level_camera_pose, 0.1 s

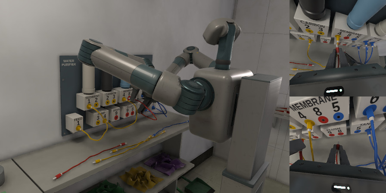R 1 452 1391, -49 83 25, 76 28 59, 13. L -49 349 1328, -26 81 52, 49 -36 79, 14. Camera 590, 2 25 97, 100 -6 0
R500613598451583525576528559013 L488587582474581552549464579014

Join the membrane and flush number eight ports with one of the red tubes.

R499619604446583516566530569000 L490592594485580559559460570000
